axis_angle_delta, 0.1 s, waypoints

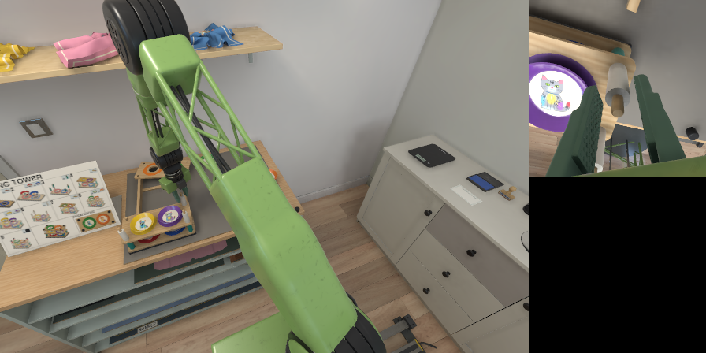R 781 219 134, 0 0 -100, 47 -88 0, 32. Base. Camera 15 162 921, 66 -28 -69, -39 -92 0

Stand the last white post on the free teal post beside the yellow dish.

position: 0.2 -0.3 3.4; rotation: -0.27 0.71 0.65 0.3
base: 0.0 0.0 0.0
